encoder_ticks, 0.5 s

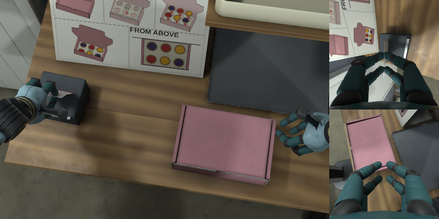R joints 35 31 -32 82 70 -79 35, 546 -139 154, 12 56 -82, 98 -22 0, 8, tips 18 -12 132, 19 12 131, -19 12 131, -19 -12 131. L joints 35 89 -58 108 61 -37 34, 503 441 177, 57 1 -82, -82 -1 -57, 0, tips 19 6 130, 19 -6 130, -19 -6 130, -19 6 129. Torso joints 820. Base. Camera 168 51 1255, 32 9 -94, 23 -97 -2
2449,2397,1685,2985,2846,1145,2448,8,18,-12,132,19,12,131,-19,12,131,-19,-12,131,2447,3057,1389,3277,2740,1623,2439,0,19,6,130,19,-6,130,-19,-6,130,-19,6,129,820,0,0,2048

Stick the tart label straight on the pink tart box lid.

2449,2396,1685,2985,2846,1145,2448,8,18,-12,132,19,12,131,-19,12,131,-19,-12,131,2480,2960,1366,3450,2453,1462,2737,1,19,3,129,19,-1,127,-19,-1,128,-19,0,126,820,0,0,2048
